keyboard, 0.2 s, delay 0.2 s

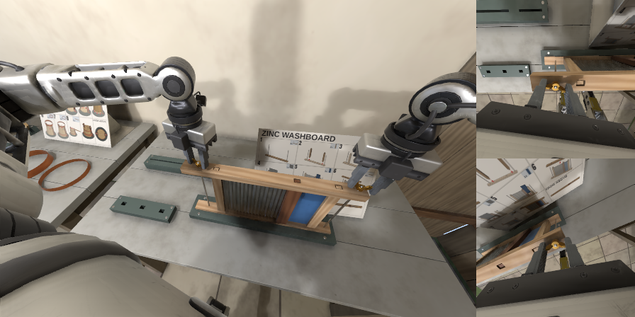R 294 307 221, -1 100 0, 91 1 -42, 35. L -109 307 300, 0 100 0, 91 0 -42, 35. Base. Head 24 45. Camera 582, 0 70 71, 100 0 0

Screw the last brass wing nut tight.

R> e24 x10 L> s1 e24 x10
